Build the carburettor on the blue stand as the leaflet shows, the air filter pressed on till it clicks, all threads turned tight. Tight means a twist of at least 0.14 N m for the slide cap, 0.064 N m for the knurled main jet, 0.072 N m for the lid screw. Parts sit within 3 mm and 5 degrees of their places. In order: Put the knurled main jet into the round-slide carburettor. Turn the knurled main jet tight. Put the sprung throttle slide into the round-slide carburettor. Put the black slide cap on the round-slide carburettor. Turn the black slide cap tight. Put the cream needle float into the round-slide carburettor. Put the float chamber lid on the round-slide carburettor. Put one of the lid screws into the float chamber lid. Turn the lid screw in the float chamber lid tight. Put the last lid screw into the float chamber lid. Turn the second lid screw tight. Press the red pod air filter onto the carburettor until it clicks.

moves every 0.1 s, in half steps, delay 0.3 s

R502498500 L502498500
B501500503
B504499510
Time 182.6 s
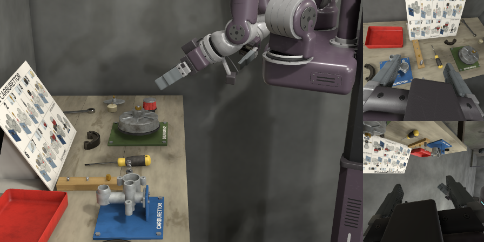C523 R534622670437539433577520439094e566532715 L490606571424559526533501595094e546505565

B509499520
B514498530
B518498540
B522497549
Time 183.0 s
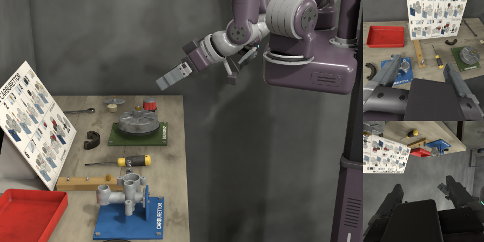C523 R533622669438539432578520441094e564532715 L490606569423559524531501595094e546505565

B525497558
R498500500 B528497564
B531497571
B534497576
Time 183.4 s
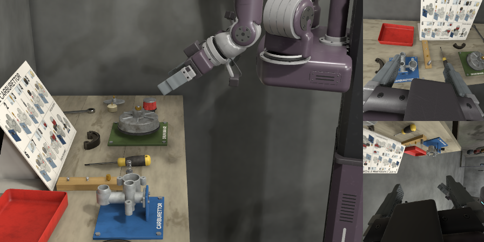C523 R521622664447539425585520451094e548532714 L490606560421559515519501598094e546505563

B535496580
B536496583
B536497583
B537497583
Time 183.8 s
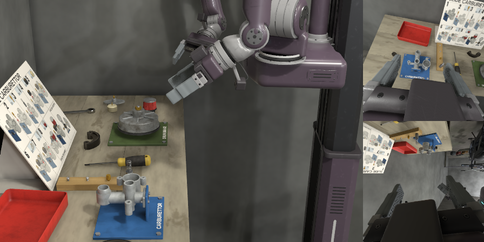C523 R502622652464539415593520470094e519532707 L494606544419559498498501600094e548505559

B536497582
B534497578
B533497574
B531496570
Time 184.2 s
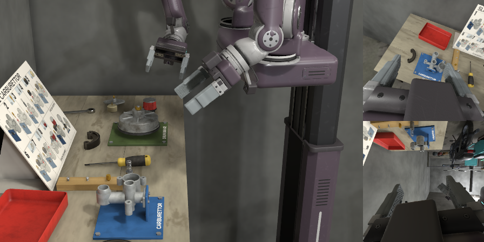C523 R483622634486539409598520493094e487532692 L502606527422559478474501596094e551505555

B528497563
B524497555
B520498547
B516498538
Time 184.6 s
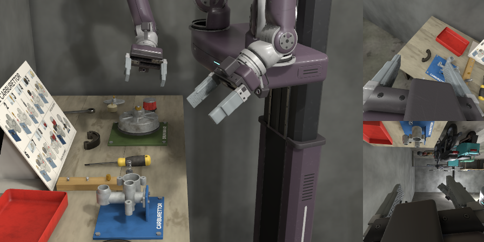C523 R471622615505539408597520514094e462532671 L512606514429559462454501589094e555505552

B512498527
B508498517
hold
hold
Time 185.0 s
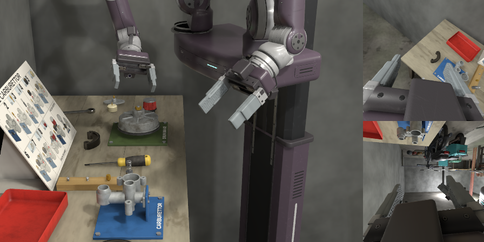C523 R466622602517539410594520527094e449532655 L520606508434559453443501582094e558505550

hold
hold
hold
hold
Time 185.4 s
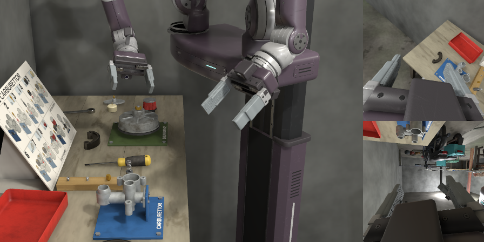C523 R466622600519539410594520528094e446532652 L521606507435559452441501581094e558505550

R500504500 L500502500
R500516502e500516500 L500514502e500516500
R502530502e500532500 L500532502e500532500
R502544502e498546500 L500546502e501546496
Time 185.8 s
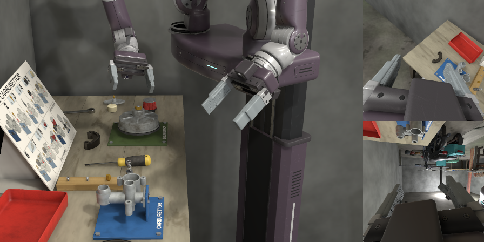C523 R466622600519539410594520528094e446532652 L521606507435559452441501581094e558505550

R500552502e496554499 L502552502e502550491
R500552500e496554501 L502552502e501552494
R500546500e500548500 L500548502e500548500
R500544502e502544500 L500542502e498544502
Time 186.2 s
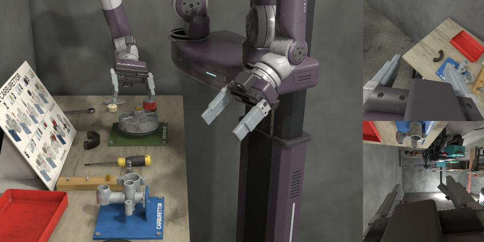C523 R466630600519539410594520528094e446538652 L521614507435559452441501581094e558511549

R500540502e502540502 L500538502e499540504
R500528502e506528501 L500528502e499532513
R502512502e506512501 L500514502e499520515
Le500506508
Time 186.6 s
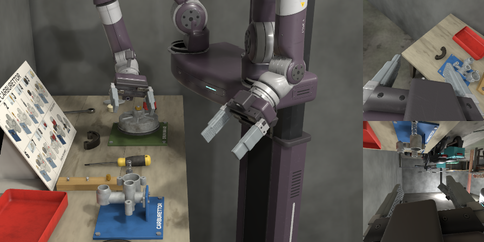C523 R466641600519539410594520528094e445549652 L521624507435559452441501581094e558521548

hold
hold
R500500500 L502500500
R498498500498500502500 L498498498
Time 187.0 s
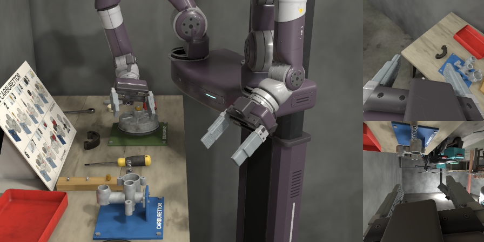C523 R466643600519539410594520528094e446552652 L521627507435559452441501581094e558526551

R483494498498498517500 L480496494498506500500
R462486496497496531495 L460494484496512501493
R428480491497500550500 L438490463495508503500
R399474490497508560496 L422488444493500506488
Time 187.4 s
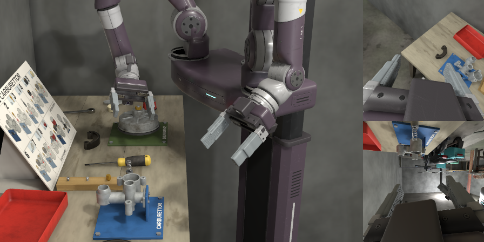C523 R465643600518539410593522528094e446552652 L521627507435559452441501581094e558525550

R384470493499518562500 L417492431495488505500
R381468500502524555497 L420500428499476504496
R383466508505528550500 L423514439508466500500
R385464516509532547496 L423530458518462496495
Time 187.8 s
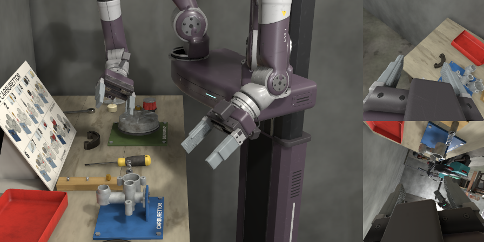C523 R448638598501542409580555526085e450547652 L507625498432556452444503583082e551527547

R386474532517536541500 L416538490521468493500
R385482546525538537497 L407540517523478495495
R390484559530540532500 L403536542521492495500
R397482570531542528496 L407532560519504494495
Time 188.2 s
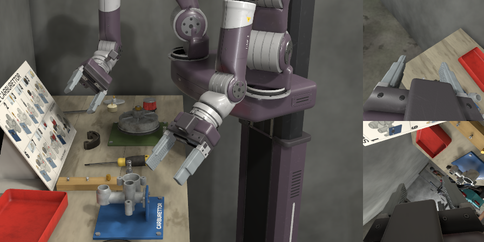C523 R424631601468541414560579515078e455541653 L490630486445561443426497568073e537531544

R407478578532544524500 L418530572516514490500
R415474587533546521497 L424532581515522486496
R425470595538546516500 L432536589517526484500
R436470596543542511496 L439536594518526482495
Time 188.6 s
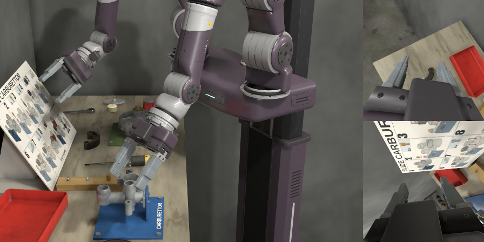C523 R401628613437546437546587518071e459537653 L469638495450571450424491564063e523535547

R455470584552526503500 L449536600518528480500
R475472563561504497497 L456536604516528478495
R499480531567478489500 L463534609513528477500
R514488507570458484496 L468534614513526477495
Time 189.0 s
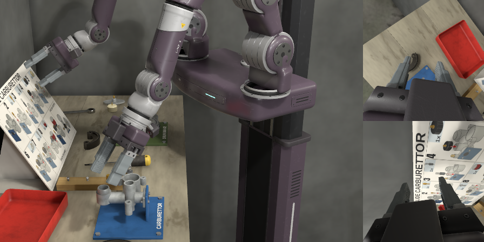C523 R386622632419551472543585530064e464532653 L455645513453582468435492575054e513538551

R526496496565446481500 L474530614511526477500
R530500495561444478497 L480528613511526475495
R524500499543456482500 L489518587508520480500
R518500500526470488500 L496510556506514488500
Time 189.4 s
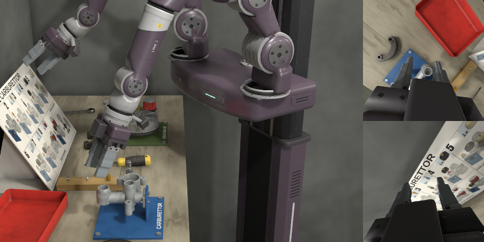C523 R386619638427567486538557573057e470526653 L447653535463592484449494586044e504541558

R516502500519480492500 L501506539503510493500
R516500498517482492500 L502506534503508493500
R514498499515480493500 L502506534502508491500
R515498501515480493500 L502506534504508491500
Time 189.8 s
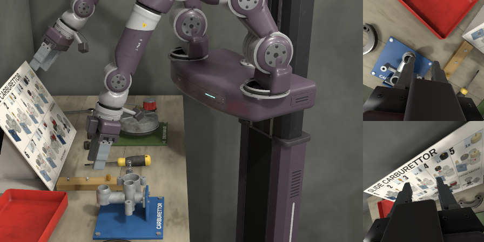C523 R390619637439578487518529594054e472523653 L445657551473596493460496591039e498543565

R515500501515482493497 L504506534502508491496
R513500501513484493500 L503504532503508493500
R514500499509484494500 L505504532503508493500
R514498499507486494500 L507504531503508493500
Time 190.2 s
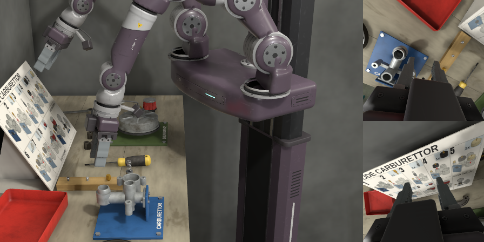C523 R392619637445583489506517598053e471521653 L445658558479598496465497594039e496545568

R512498499507486494500 L507504531500508492500
R512498499509486494500 L505504532500508492500
R512498499509486494500 L505504532503508493500
R513498501509486494500 L505504534502508491496
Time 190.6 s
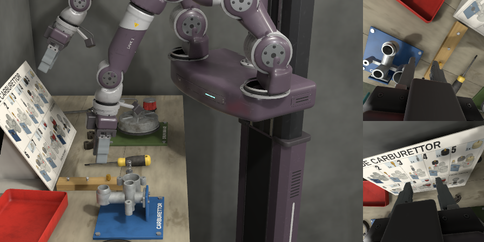C523 R395620637450586489496510599051e471520653 L445660565484599498470497595035e495546572

R516498500511482493500 L511506551501512487500
R516498500511482493500 L516508564500516484500
R510498500507488494500 L517506558501516485500
L513504538502510489500
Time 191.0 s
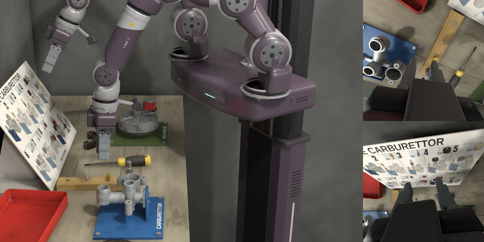C523 R397620637455589490486504599051e471520653 L446661572491600499476499597031e493547575

L506500517
L503500505
L504498499
hold
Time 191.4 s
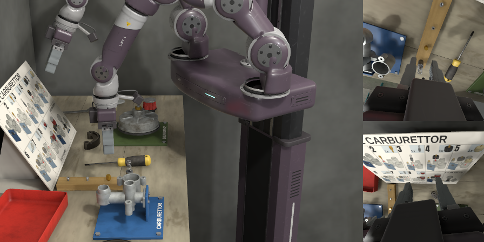C523 R398620637459591491479500598051e471519653 L449662583500600500485500599031e491549582

R504498501
hold
hold
L504498499
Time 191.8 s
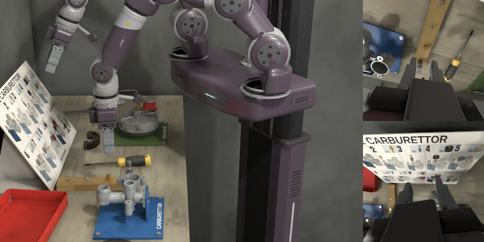C523 R398620637459591491479500598051e471519653 L449662583500600500485500599031e491549582

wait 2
L502500500500502500500
L500514500
L500532500
L498548500
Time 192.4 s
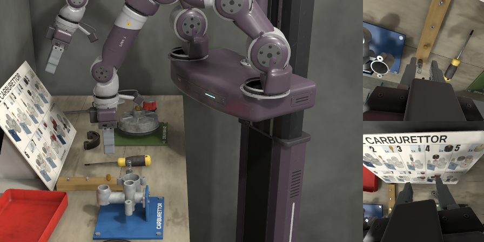C523 R398620637459591491479500598051e471519653 L449662583500600500485500599031e491549582

L497556503
L497556503
L498554502500502502500
L500546500
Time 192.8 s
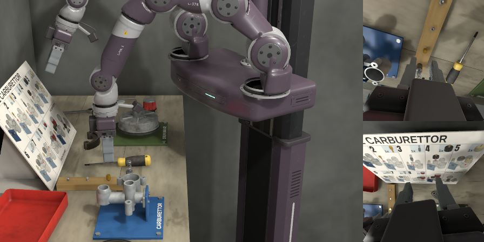C523 R398620637459591491479500598051e471519653 L448670583501600500486500599031e488554582

L502540500
L502528500
L504518499
L502508500
